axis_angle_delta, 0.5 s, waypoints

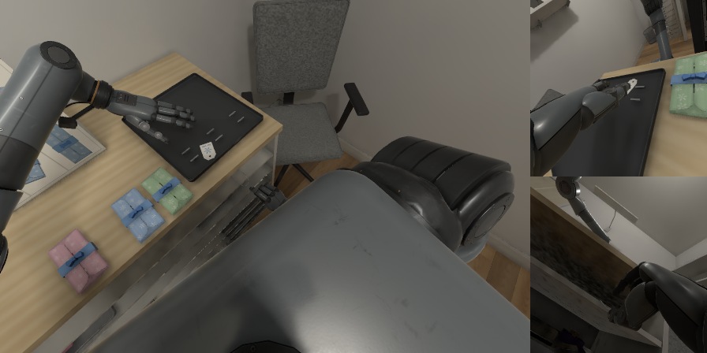R 337 -175 695, 95 25 -20, 19 6 98, 13, tips 16 26 123, 25 67 125, 6 44 75, -13 40 67. L 579 -14 911, 1 -7 -100, 48 87 -6, 47, tips 71 -87 87, 34 -146 92, 6 -156 97, -22 -146 95. Base. Camera 100 -38 1349, 36 -28 -89, -61 -79 0

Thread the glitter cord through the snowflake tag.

right position: 3.2 0.4 -0.2; rotation: -0.18 0.95 -0.27 0.1; gripper: 1.3; thumb: 0.0 0.0 0.0; index: 0.0 0.0 0.0; middle: 0.0 0.0 0.0; ring: 0.0 0.0 0.0
left position: 0.0 0.0 0.0; gripper: 4.7; index: 0.0 0.0 0.0; middle: 0.0 0.0 0.0; ring: 0.0 -0.2 -0.1
base: 0.0 0.0 0.0
